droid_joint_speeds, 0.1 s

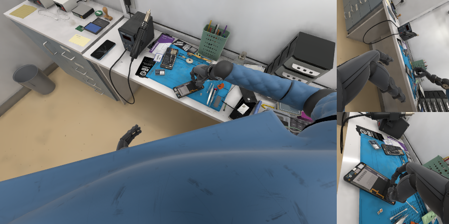R joints 27 50 -50 106 24 -54 47, 482 -271 786, 0 1 -100, 99 12 0, 3, tips 19 32 114, 25 58 113, 6 44 75, -13 40 67. L joints -21 33 -40 100 20 21 99, 266 69 787, 24 -97 8, -91 -19 37, 96, tips 17 13 122, 29 -106 124, 6 -107 125, -18 -107 121. Torso joints 391. Head -15 66. Camera 104 -16 1371, 39 -10 -91, -26 -97 0

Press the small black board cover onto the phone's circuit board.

[0.00, 0.00, 0.00, 0.00, 0.00, 0.00, 0.00, 0.89, -0.007, -0.033, 0.021, 0.001, 0.035, 0.033, 0.000, 0.000, 0.000, 0.000, 0.000, 0.000, 0.00, 0.00, 0.00, 0.00, 0.00, 0.00, 0.00, 0.00, 0.000, 0.000, 0.000, 0.000, 0.000, 0.000, 0.000, 0.000, 0.000, 0.000, 0.000, 0.000, 0.000, 0.00, 0.00]
